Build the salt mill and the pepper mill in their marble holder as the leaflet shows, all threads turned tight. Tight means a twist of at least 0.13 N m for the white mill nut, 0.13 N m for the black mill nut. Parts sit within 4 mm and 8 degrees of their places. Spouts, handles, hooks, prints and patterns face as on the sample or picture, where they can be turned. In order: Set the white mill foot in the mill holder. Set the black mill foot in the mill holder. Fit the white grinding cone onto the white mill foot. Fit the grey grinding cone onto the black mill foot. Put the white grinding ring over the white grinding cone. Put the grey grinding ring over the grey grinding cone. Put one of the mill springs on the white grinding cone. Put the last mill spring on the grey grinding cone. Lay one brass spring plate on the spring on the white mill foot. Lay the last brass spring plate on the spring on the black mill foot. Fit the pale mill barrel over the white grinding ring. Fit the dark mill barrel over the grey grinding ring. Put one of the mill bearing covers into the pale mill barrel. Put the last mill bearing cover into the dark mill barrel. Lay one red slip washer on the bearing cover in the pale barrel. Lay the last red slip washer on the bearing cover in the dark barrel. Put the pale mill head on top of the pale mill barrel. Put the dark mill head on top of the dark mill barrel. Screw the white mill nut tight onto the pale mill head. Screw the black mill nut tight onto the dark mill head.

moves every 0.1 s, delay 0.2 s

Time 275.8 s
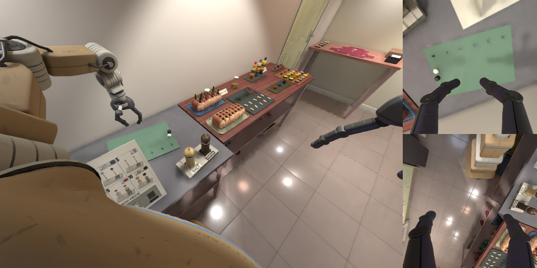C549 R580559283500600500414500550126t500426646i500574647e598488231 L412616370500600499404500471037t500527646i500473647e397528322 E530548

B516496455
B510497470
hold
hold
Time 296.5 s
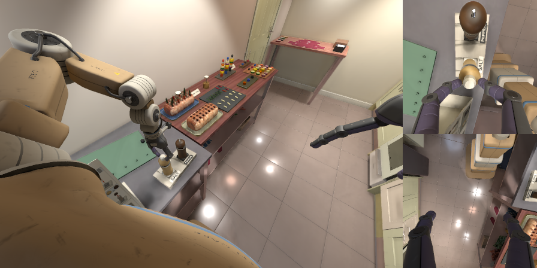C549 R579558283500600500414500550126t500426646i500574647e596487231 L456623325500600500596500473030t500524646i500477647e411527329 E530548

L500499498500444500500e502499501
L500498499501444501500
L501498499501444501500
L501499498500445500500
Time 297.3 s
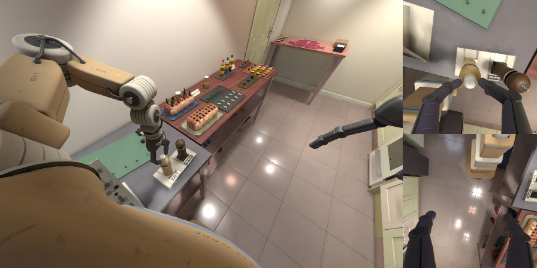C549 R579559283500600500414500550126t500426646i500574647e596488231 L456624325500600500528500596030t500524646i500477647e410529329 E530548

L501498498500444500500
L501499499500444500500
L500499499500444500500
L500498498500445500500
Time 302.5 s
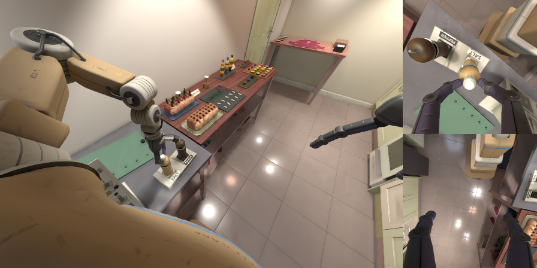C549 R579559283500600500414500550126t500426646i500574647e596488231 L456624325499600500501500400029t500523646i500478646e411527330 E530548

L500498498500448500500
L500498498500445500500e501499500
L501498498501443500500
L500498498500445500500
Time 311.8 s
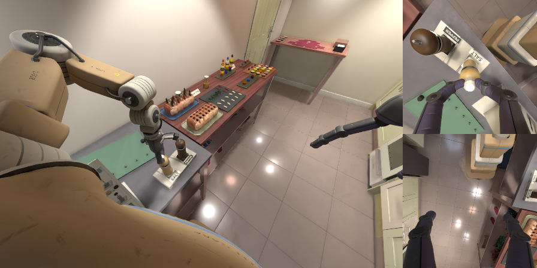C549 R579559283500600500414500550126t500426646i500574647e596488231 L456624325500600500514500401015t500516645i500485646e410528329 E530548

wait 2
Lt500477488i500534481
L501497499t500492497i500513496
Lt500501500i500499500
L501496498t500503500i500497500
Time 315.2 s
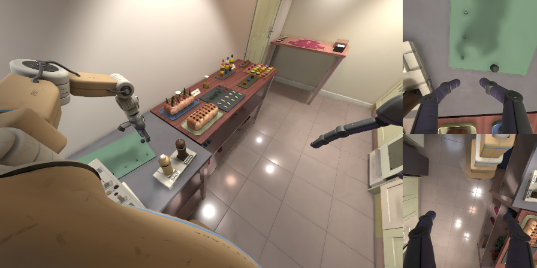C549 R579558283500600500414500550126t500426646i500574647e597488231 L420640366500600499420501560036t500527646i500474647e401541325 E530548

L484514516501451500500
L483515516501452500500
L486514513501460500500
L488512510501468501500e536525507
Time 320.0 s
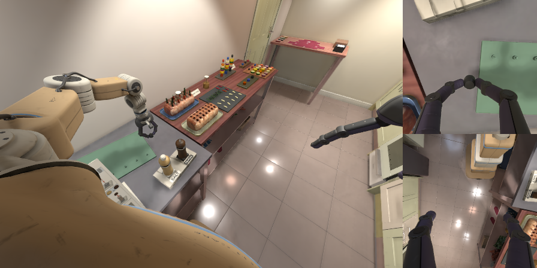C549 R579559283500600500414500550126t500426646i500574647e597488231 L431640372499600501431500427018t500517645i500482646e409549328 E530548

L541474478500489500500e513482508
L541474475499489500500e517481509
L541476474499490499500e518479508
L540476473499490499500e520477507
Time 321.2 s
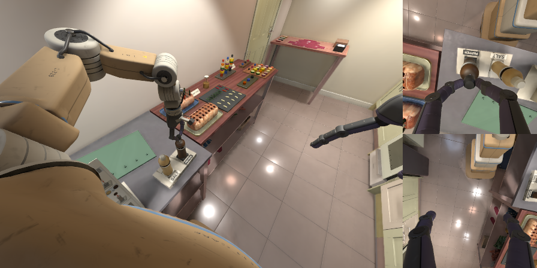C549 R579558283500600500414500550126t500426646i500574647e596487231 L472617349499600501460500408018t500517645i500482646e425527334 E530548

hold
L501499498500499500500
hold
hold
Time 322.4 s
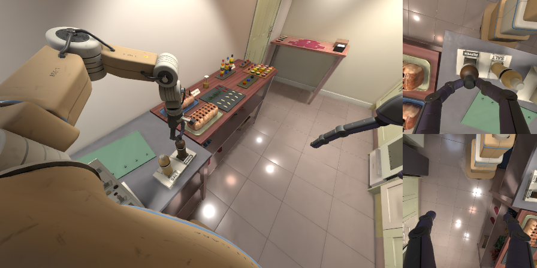C549 R579558283500600500414500550126t500426646i500574647e596488231 L472618349500600500461500408018t500517645i500482646e426527334 E530548

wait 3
L500499499
L500501499
L500502498500500499500
L500503498
L500504498
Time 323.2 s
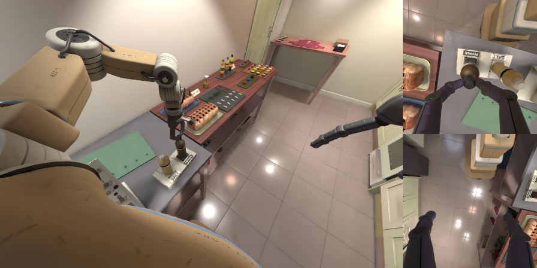C549 R579558283500600500414500550126t500426646i500574647e596488231 L472618349500600500461500408018t500517645i500482646e426527334 E530548

L500504499
L500503499
L501503498
L501504498
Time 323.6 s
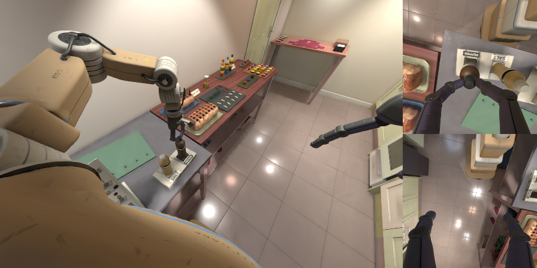C549 R579558283500600500414500550126t500426646i500574647e596488231 L472621349501600500461500408018t500517645i500482646e425529334 E530548

L500504498
L500502498
L500500498
hold
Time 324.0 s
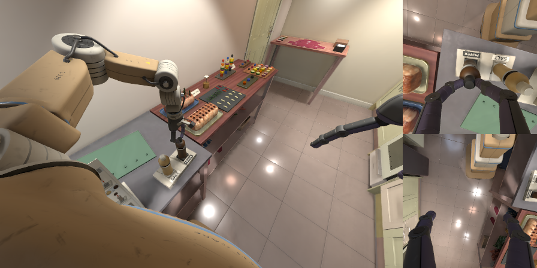C549 R579558283500600500414500550126t500426646i500574647e596488231 L472623349501600500461500408018t500517645i500482646e426530334 E530548

hold
L500500498500522501500
L500500498500545501500
L500500498500554500500e505493500
L501500498500554500500
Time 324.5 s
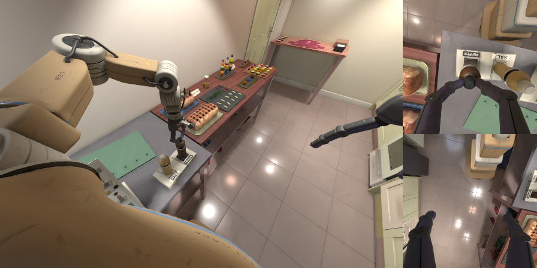C549 R579558283500600500414500550126t500426646i500574647e596488231 L472623349500600500450501413018t500517645i500482646e426530334 E530548

L500500498500555500500
L500500498500554500500
L500500498500555501500
L501500498500555501500e508492500
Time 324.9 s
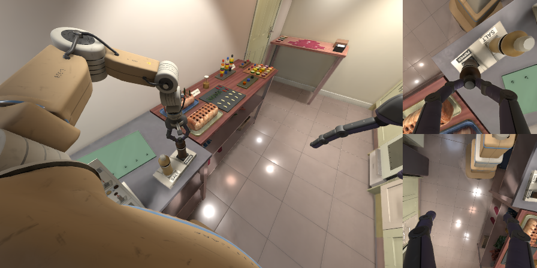C549 R579558283500600500414500550126t500426646i500574647e596488231 L472623349501600500403501475018t500517645i500483646e427527334 E530548

L501500498500555500500e505497500
L500500498500555500500
L500500498500554500500
L500500498500555500500e502503501
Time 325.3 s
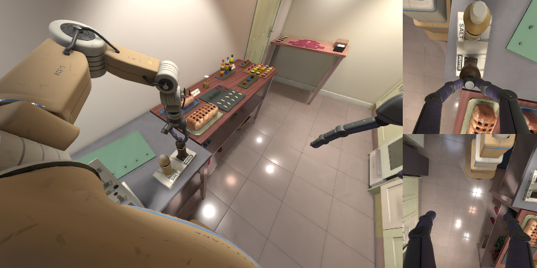C549 R579558283500600500414500550126t500426646i500574647e596488231 L472623349500600500415500552018t500517645i500483646e428525334 E530548

L500500498500555500500
L500500498500555500500
L500500498501555500500e503504501
L500500498501554500500
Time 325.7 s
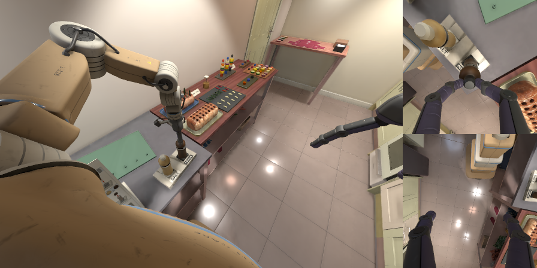C549 R579558283500600500414500550126t500426646i500574647e596488231 L472623349501600500488500599018t500517645i500483646e428525334 E530548

L500500498500555500500
L500500498500554501500e504503501
L500500498501554500500
L500500498500555500500
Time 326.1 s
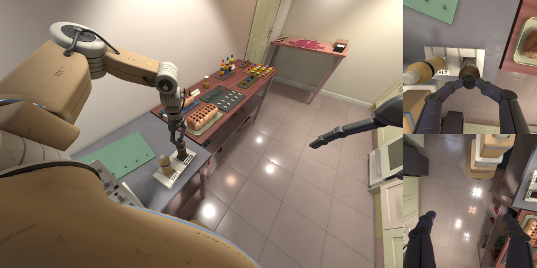C549 R579559283500600500414500550126t500426646i500574647e596488231 L472623349501600500555500584018t500517645i500483646e428525334 E530548

L500500498500554500500e503500500
L500500498500554500500
L500500497500555500500e501504501
L501500497500554500500
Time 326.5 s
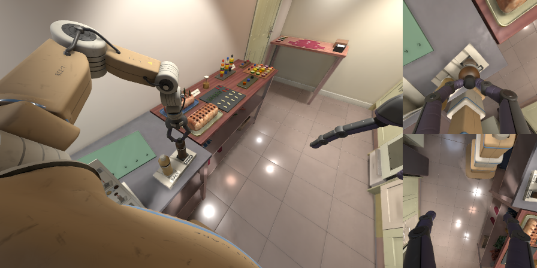C549 R579558283500600500414500550126t500426646i500574647e596488231 L472623349500600500600500510018t500517645i500483646e428524334 E530548

L500500498500554500500
L500500498500556500500t500487495i500520492
L500500497500554500500t500496499i500507498
L500500497500551500500t500501500i500499500
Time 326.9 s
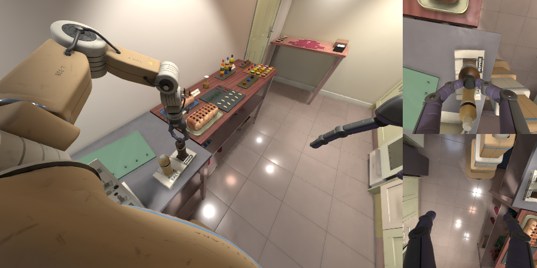C549 R579559283500600500414500550126t500426646i500574647e596488231 L472623349500600500576500435018t500517645i500482646e429524334 E530548

L500500498500532500500t500503500i500497500
Lt500504500i500497500
hold
hold
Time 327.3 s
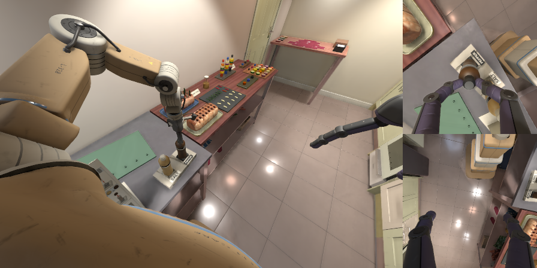C549 R579559283500600500414500550126t500426646i500574647e596488231 L472623349500600500529500404022t500518645i500480646e430523334 E530548

L500497499500476500500t500502500
L500495499500451500500i500499500
L500496499500441500500t500502500
L500498499500441500500
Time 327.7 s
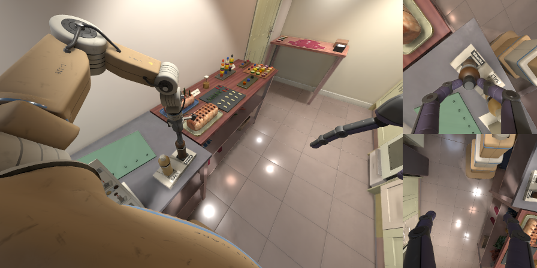C549 R579559283500600500414500550126t500426646i500574647e596488231 L472623349500600500550500413028t500522646i500478646e429524334 E530548

L500499498500441500500i500499501
L501498498500441500500e500506501
L500498498500440500500
L500498498500441500500
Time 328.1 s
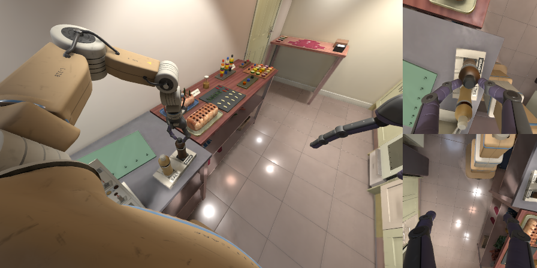C549 R579559283500600500414500550126t500426646i500574647e596488231 L472623349500600500596500472030t500523646i500477646e427527334 E530548

L500499498500440500500
L500498499500440500500e502504500
L501498499500441500500
L501498498500441501500
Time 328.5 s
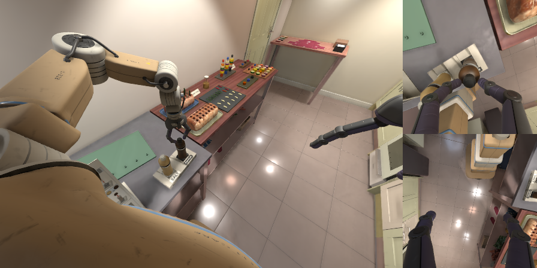C549 R579559283500600500414500550126t500426646i500574647e596488231 L472623349501600500575500566031t500524646i500476647e426530334 E530548

L500498498500441501500e505499501
L501499498500440500500
L501498498500441500500e501501501
L500499498500440500500e502499501
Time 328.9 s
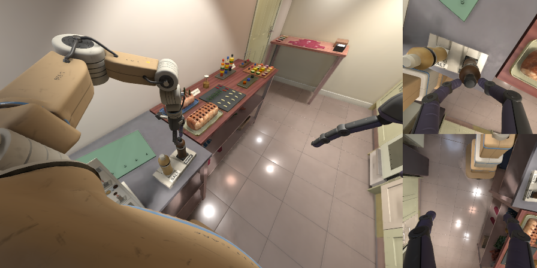C549 R579558283500600500414500550126t500426646i500574647e596487231 L472622349500600500497500600031t500524646i500476647e426530334 E530548

L500499498500441500500
L500499498500441500500e504502500
L500498499500441500500e503499500
L500498499500441500500
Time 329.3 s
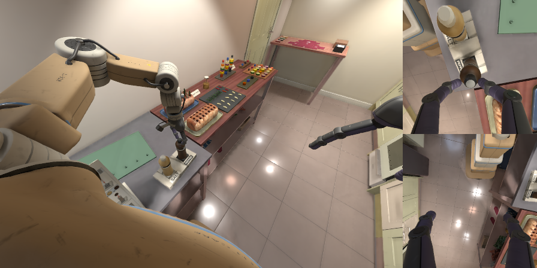C549 R579560283500600500414500550126t500426646i500574647e596489231 L472624349500600500420500560031t500524646i500476647e426532334 E530548

L500498498500440500500e503498500
L500499498500441500500
L501498498500440500500e501502501
L500498498500440500500t500496501i500506500e502499501
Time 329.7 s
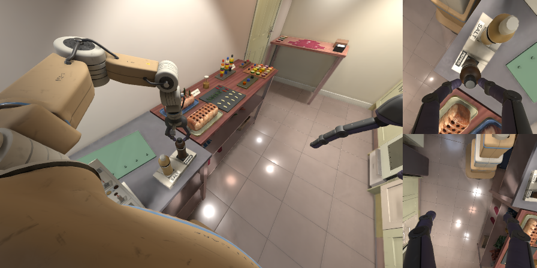C549 R579558283500600500414500550126t500426646i500574647e596488231 L472623349500600500401500487031t500524646i500476647e426530334 E530548

L500499498500441500500
L500499498500444500500t500496500i500506499e503503500
L500498498500465500500t500494500i500506500
Lt500494500i500501500
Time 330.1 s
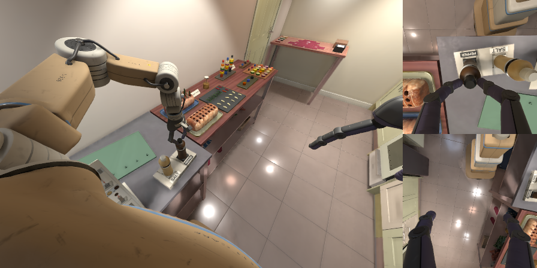C549 R579560283500600500414500550126t500426646i500574647e597488231 L472624349500600500448500415024t500521646i500480647e426532334 E530548

Lt500497499i500504499
Lt500493496i500514494
L501499499500504500500t500488494i500523490
L501498499500523500500t500485493i500524489
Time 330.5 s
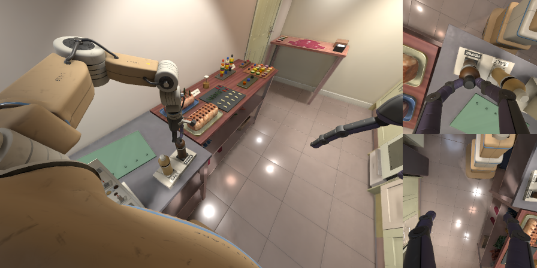C549 R579558283500600500414500550126t500426646i500574647e596488231 L472623349500600500476500403020t500518647i500481648e426531334 E530548

L500497498500543500500
L500498498501553500500i500522490e505493500
L500498498501555500500
L500497498500555500500
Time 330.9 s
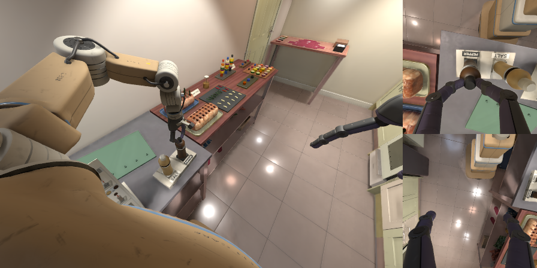C549 R579559283500600500414500550126t500426646i500574647e596488231 L472623349500600500437500422017t500517646i500483646e426530334 E530548

L500498498500556500500
L501498499500555500500e507492500
L501498499500554500500
L500498498500554500500
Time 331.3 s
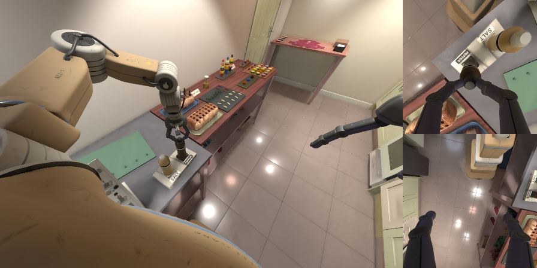C549 R579559283500600500414500550126t500426646i500574647e596488231 L472623349501600500400501493017t500517645i500483646e427527334 E530548

L500498498501556500500
L500498498501555500500e504498500
L500498498500556500500
L500498498500556501500e503503501
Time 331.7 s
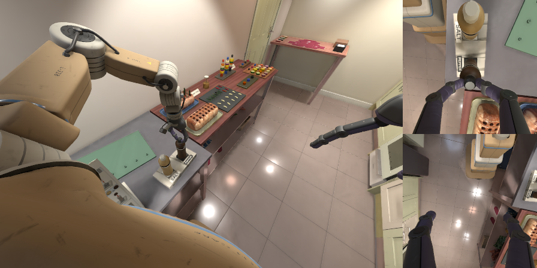C549 R579559283500600500414500550126t500426646i500574647e596488231 L472623349501600500426500567017t500517645i500483646e428525334 E530548

L501498499501555500500
L500498499500555500500
L500498498500555500500e503502501
L501498498501554500500
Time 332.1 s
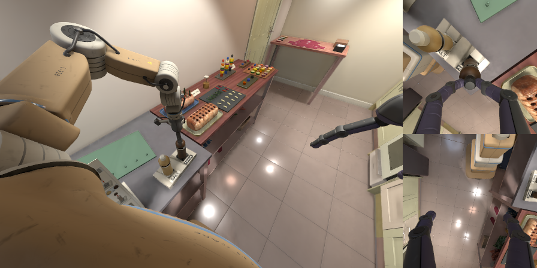C549 R579559283500600500414500550126t500426646i500574647e596488231 L472623349500600500500500600017t500517645i500483646e428525334 E530548

L500498499501555500500
L500498498501556500500e502501500
L501498498500556500500
L500498498500555500500e502500500
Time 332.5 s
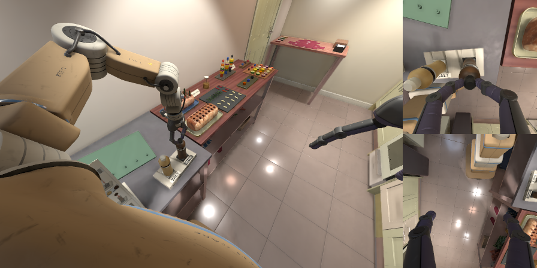C549 R579559283500600500414500550126t500426646i500574647e596488231 L472624349500600500573500569017t500517645i500483646e428526334 E530548

L500498499500554500500e501503501
L500498499500554500500
L501498498500556499500e501500500
L501498498500556499500
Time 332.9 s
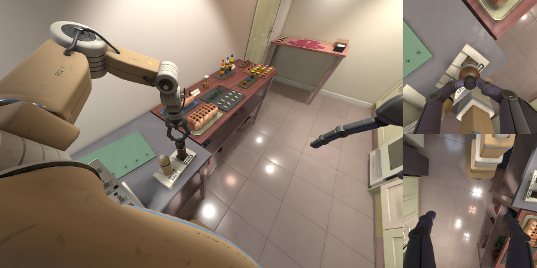C549 R579559283500600500414500550126t500426646i500574647e596488231 L472624349500600499600500494017t500517645i500484646e428526334 E530548

L500497498501554500500t500489496i500517493
L500498498501554500500t500496499i500506498
L501498498500550500500t500501500i500499500
L500498498500532500500t500503500i500497500
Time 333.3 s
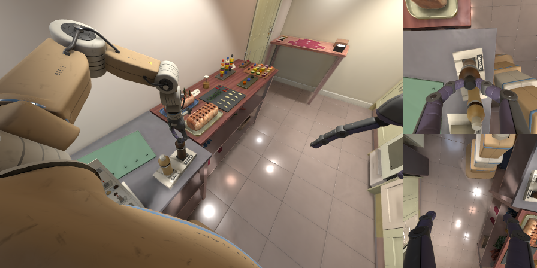C549 R579558283500600500414500550126t500426646i500574647e596488231 L472623349500600500570500429017t500517646i500483646e429524334 E530548

L500498498500512500500t500505500i500496500
hold
L500498499500500500500t500502500
Li500498500
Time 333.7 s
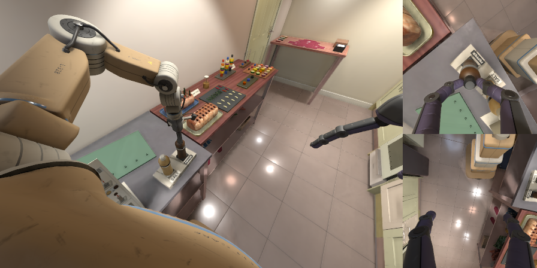C549 R579558283500600500414500550126t500426646i500574647e596488231 L472623349500600500529500404026t500522646i500479646e429523334 E530548

hold
L500499498500496500500t500501500
L500499498500475500500i500499500
L500498499500453500500
L500498499500442500500
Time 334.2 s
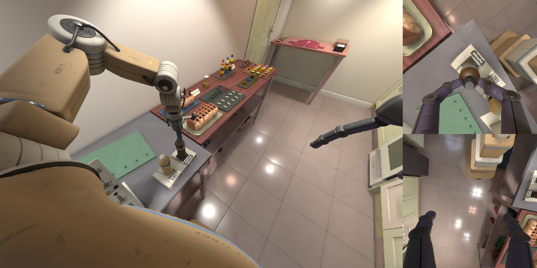C549 R579559283500600500414500550126t500426646i500574647e596488231 L472623349500600500531500405029t500523646i500477646e429523334 E530548

L500498498500440500500
L500499498500441500500
L501499498500440500500
L501498498500440500500e502505501
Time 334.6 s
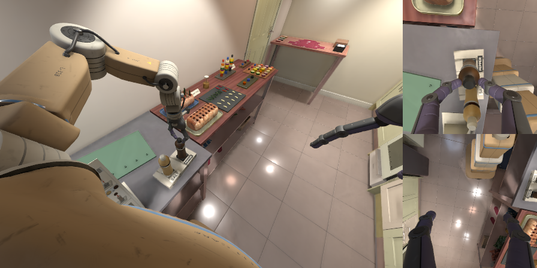C549 R579558283500600500414500550126t500426646i500574647e596488231 L472623349500600500593500463031t500524646i500477647e427527334 E530548

L500498498500441501500
L500498499500441501500
L500499498500440500500
L500499498501440500500e502505500
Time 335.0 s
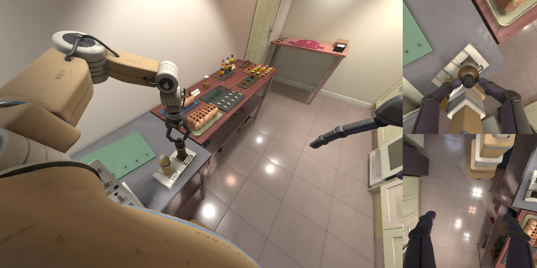C549 R579559283500600500414500550126t500426646i500574647e596488231 L472623349500600500587500549031t500524646i500477647e427530334 E530548

L500499498500441500500e505497500
L501498498500440500500
L501497499500441500500
L500499498500441500500e503499500
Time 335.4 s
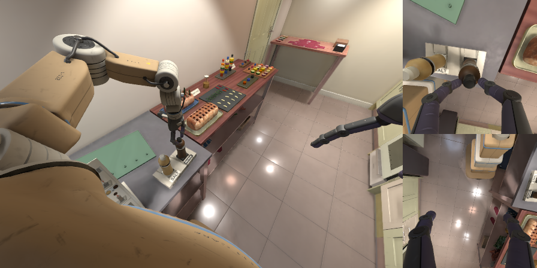C549 R579558283500600500414500550126t500426646i500574647e596487231 L472623349500600500516500599031t500524646i500477647e426530334 E530548

L500499498500442500500
L500498498500442501500e504500501
L500498498500440501500e505499501
L501498499500440500500
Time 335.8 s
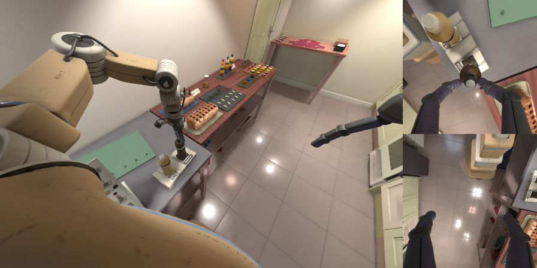C549 R579557283500600500414500550126t500426646i500574647e596487231 L472622349500600500435500576031t500524646i500477647e426530334 E530548

L500498499500440500500e500501501
L500498498500440500500e503498500
L500499498501441500500
L500499498501442500500e503501500
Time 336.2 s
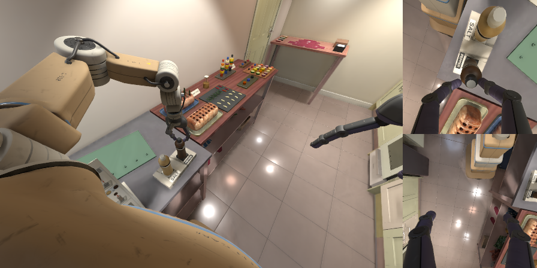C549 R579559283500600500414500550126t500426646i500574647e596488231 L472624349500600499400500496031t500524646i500477647e426531334 E530548

L500497498500440500500t500495500i500505500
L500498498500440500500e501503501
L500499499500444500500t500495500i500505500
L501499498500465500500t500495500i500505500
